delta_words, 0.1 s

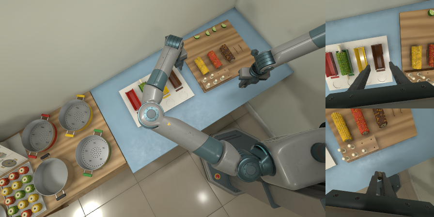R 383 945 378, 0 100 1, 100 0 -5, 14. L 3 946 475, 0 100 0, 87 0 49, 70. Base. Camera 1086, -7 96 26, 100 7 0

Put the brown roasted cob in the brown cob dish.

R right 7 near 8 tipaway 0 close 14 L right 79 up 1 away 39 tipaway 0 B500500500
